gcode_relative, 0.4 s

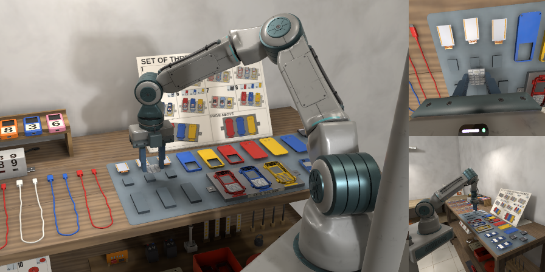R 603 -7 56, 1 -1 -100, -47 -88 0, 38. Base. Camera -242 778 716, 58 -68 -44, -76 -65 2

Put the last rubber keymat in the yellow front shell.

G91 G1 X-65.1 Y-60.4 Z4.6 A0.0 B0.0 C0.0 S36.3
